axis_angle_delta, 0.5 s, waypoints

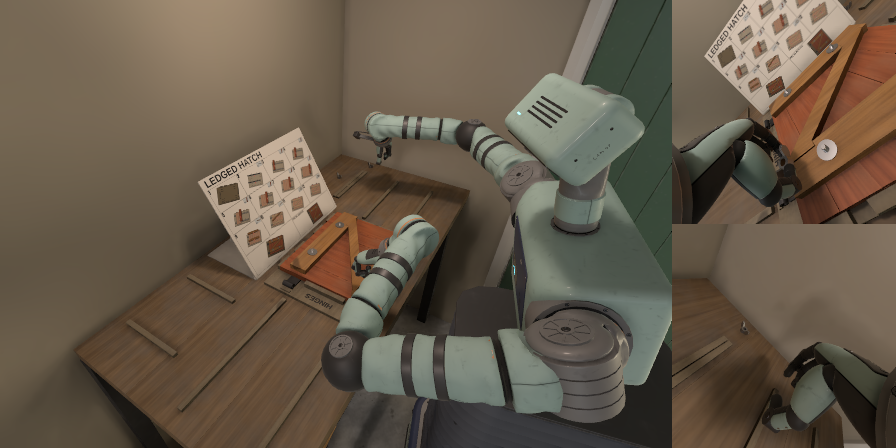R 507 -627 104, 0 0 -100, -26 -97 -1, 17, tips 14 18 90, 14 60 92, 5 37 63. L 424 -45 81, 0 1 -100, -99 10 0, 5, tips 15 -26 91, 15 -49 91, 5 -38 53. Base. Camera 319 568 713, 23 -76 -60, -95 -30 1

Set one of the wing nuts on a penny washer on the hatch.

right position: 0.0 0.0 0.0; gripper: 1.7; thumb: 0.0 0.0 0.0; index: 0.0 0.0 0.0; middle: -0.1 0.0 0.0
left position: -0.7 -3.2 -1.2; rotation: -0.06 0.10 -0.99 4.1; gripper: 0.0; thumb: 0.0 -0.5 -0.2; index: 0.1 0.5 -0.2; middle: 0.0 0.0 0.0
base: 0.0 0.1 0.0
